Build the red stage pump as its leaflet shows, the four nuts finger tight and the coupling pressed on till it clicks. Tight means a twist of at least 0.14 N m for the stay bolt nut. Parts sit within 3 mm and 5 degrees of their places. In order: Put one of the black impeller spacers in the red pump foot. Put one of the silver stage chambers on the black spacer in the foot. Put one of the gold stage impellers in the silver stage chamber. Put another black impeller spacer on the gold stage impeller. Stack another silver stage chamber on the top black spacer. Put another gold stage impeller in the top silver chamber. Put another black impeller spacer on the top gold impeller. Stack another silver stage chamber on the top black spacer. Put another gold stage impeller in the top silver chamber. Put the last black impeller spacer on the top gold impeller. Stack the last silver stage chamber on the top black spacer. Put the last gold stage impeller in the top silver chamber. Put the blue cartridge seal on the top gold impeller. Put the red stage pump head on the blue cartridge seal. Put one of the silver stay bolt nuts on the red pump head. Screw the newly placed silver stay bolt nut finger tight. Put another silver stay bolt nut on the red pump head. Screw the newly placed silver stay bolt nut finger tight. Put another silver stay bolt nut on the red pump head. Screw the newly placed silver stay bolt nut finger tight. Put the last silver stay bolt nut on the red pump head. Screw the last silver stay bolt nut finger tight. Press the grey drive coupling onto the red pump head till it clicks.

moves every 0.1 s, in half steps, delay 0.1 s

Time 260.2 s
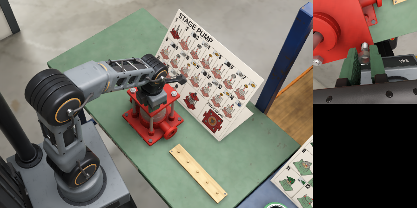C558 R500766410500600500553500415018e447672359

R499516498
R500514500
R500508500
R500506500
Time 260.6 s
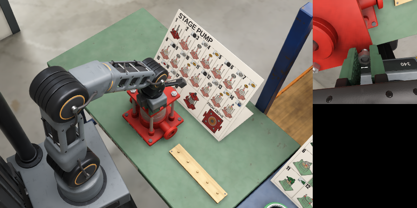C558 R500769410500600500553500415018e449672360

hold
hold
R500506500500546500500
R500506500500592500500
R500506500500610500500
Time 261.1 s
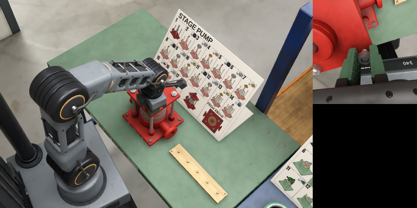C558 R500769410501600500541500409018e449672360

R500506500501610502500
R500506500501612502500
R500506500500612500500
R498506501501610502500
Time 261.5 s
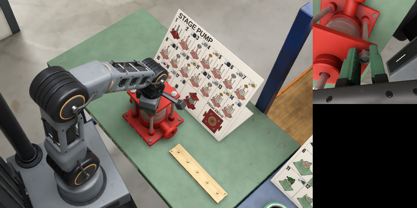C558 R500769410501600500460500408018e449672360

R500506503501610502500
R500506503501612502500
R501506502501612502500
R501506502501610502500
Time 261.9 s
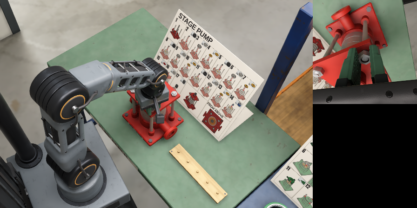C558 R499769410500600499405500468018e449672360

R501506502500610500500
R501506502501612502500
R501506502501612502500
R501506502501612502500
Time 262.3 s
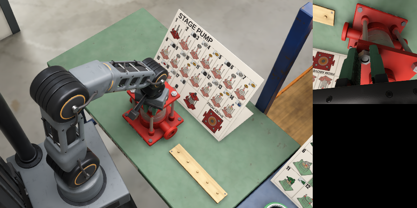C558 R499769410500600499412500548018e449672360

R501506502501610502500
R501504502500610500500
R501504502500612500500
R503504500501612502500
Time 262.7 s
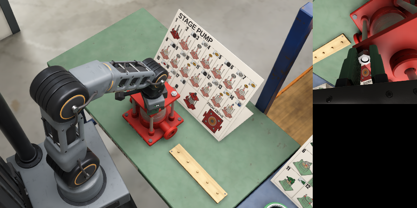C558 R499770410500600500476500597018e449672360

R503504500501612502500
R503504500501610502500
R503504500500610500500
R503504500500612500500
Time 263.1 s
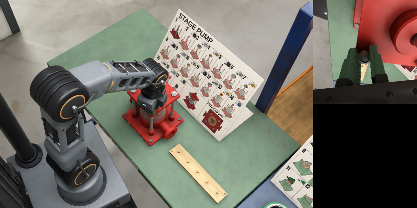C558 R499770410499600500556500583018e449672360

R503504500501612502500
R502504499500612500500
R502504499500610500500
R502504499500610500500
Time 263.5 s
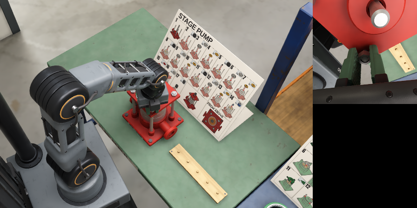C558 R499770410500600501599500514018e449672360

R502504499500604500510
R502504499500566500500
R500504500500524500500
hold
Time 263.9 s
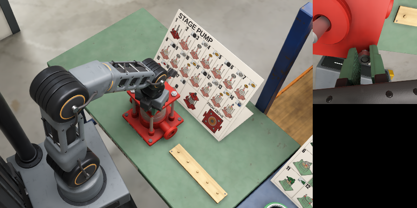C558 R499770410501600500585500448018e449672360

hold
hold
R502500499500492500500
R502498499500452500500
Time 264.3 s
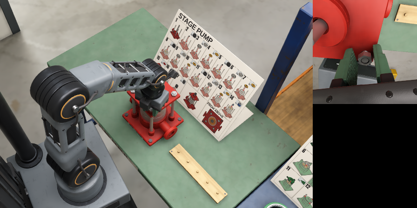C558 R499770410501600500584500446028e449672361

R500496500500408500500
R500496500500388500500
R500500500500386500500
R500500500500386500500
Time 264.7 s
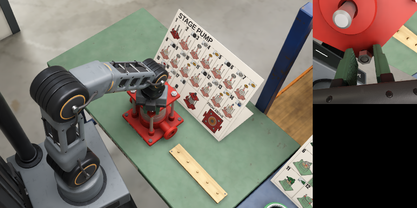C558 R500770410500600501600500501028e449672360

R500500500500386500500
R500500500500384497500
R500500500500384497500
R500500500500384500500
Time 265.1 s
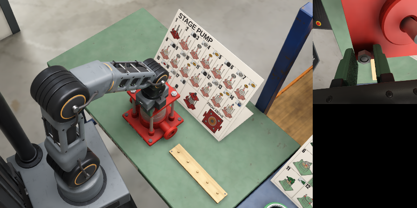C558 R500770410500600501564500577028e449672360

R500500500498386501500
R500500500499386498500
R500500500499384498500
R500500500500384500500
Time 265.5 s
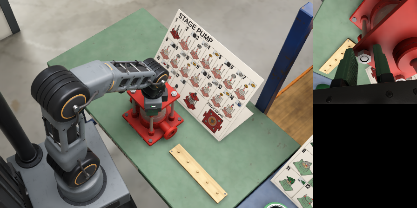C558 R499770410499600500482500598028e449672361

R500500500500384500500
R500500500500384500500
R500500500499386498500
R502500499499386498500
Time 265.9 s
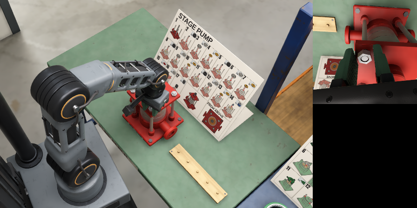C558 R499770410499600499413500549028e450672361

R499500498500384500500
R500500500500386500500
R500500500500386500500
R500500500499384498500
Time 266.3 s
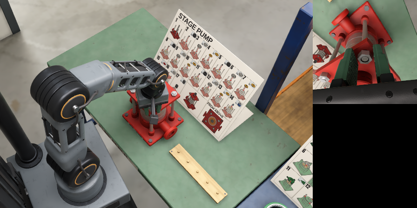C558 R499770410500600499406500465028e449672361

R500500500499386498500
R500500500500386500500
R502500499500394500472
R502500499502434499500
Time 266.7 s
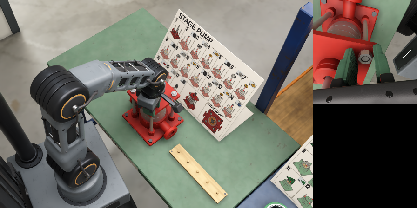C558 R499770410500600499467499406028e449672361

R500500500500476500500
R500500500500496500500
hold
hold
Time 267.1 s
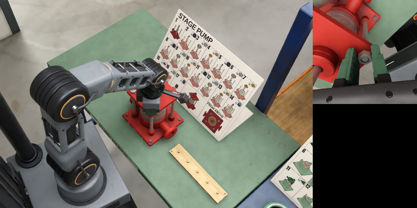C558 R500770410501600500496500400019e449672360

hold
hold
R500500500500548500500
R500500500500598500500
R500500500501614502500
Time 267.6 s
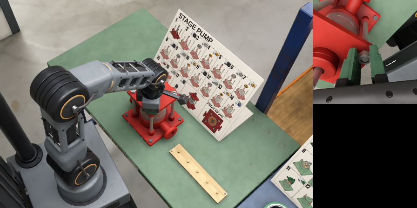C558 R500770410501600500482500402018e449672360

R500500500501614502500
R500500500500614500500
R501500502501616502500
R501500502501614502500
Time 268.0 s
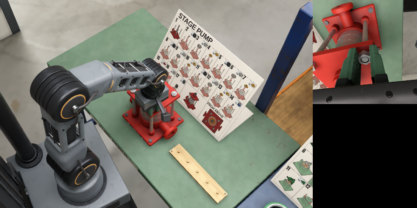C558 R499770410501600499413500450018e449672361

R501500502500614500500
R501500502501614502500
R501500502501616502500
R501500502500616500500
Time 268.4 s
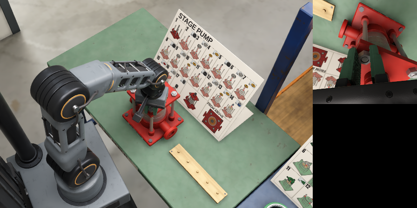C558 R499770410500600499406500534018e449672361

R501500502501616502500
R501500502501616502500
R501500502500614500500
R501500502500614500500
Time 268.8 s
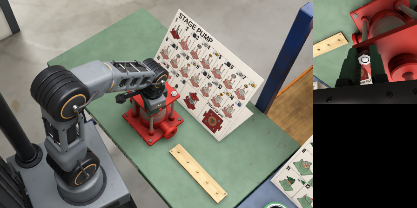C558 R499770410499600499466500594018e450672361

R503500500501616502500
R503500500503616500500
R503500500500614500500
R503500500500616500500
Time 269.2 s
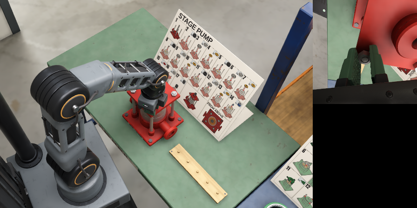C558 R499770410499600500550500586018e449672361

R503500500500616500500
R503500500500614500500
R502500499500614500500
R502500499500614500500
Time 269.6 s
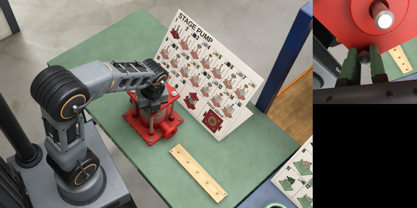C558 R499770410500600500599500517018e449672361

R502500499500608500510
R502500499500568500500
hold
R500500500
